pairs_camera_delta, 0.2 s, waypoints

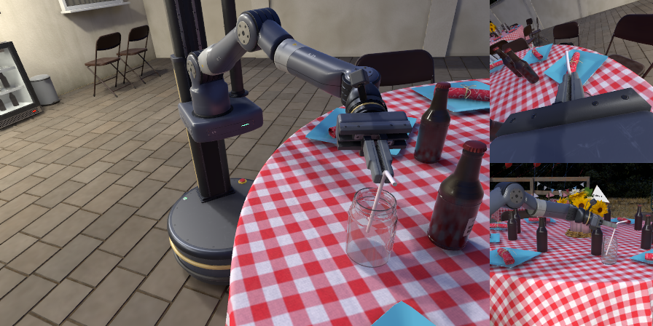R 207 16 470, -10 74 -67, -99 2 16, 5. Camera 472, -10 -86 -51

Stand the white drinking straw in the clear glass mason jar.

position x=+4 y=+29 z=+17 rotation rx=+1.5 ry=+0.0 rz=-0.3 grip=+2
